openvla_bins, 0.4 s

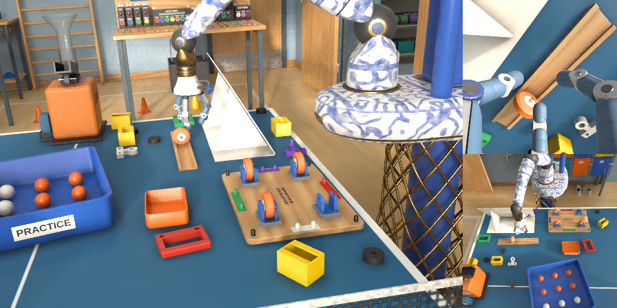R -125 -102 1495, 6 92 38, -94 18 -29, 45, tips 0 -30 147, 26 15 147, -26 15 147. Base. Camera 566, -5 -93 -37

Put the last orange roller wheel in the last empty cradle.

103 118 183 129 153 139 80 128 128 128 128 128 128 128 128 128 128 128 128
